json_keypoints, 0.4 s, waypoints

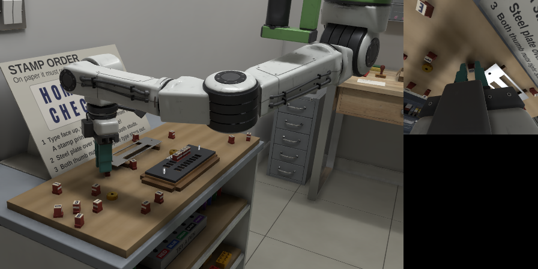R 791 299 49, 0 -1 -100, 82 -58 0, 21. Base. Camera 184 1010 487, 42 -84 -35, -88 -47 7
{"arm": {"points": [791.2, 300.1, 169.2, 774.7, 311.3, 49.1, 808.0, 287.6, 49.3]}, "base": [0.0, 0.0, 0.000]}

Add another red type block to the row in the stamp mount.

{"arm": {"points": [792.0, 299.1, 166.4, 783.6, 305.2, 46.4, 799.9, 293.6, 46.3]}, "base": [0.2, 0.0, 0.000]}
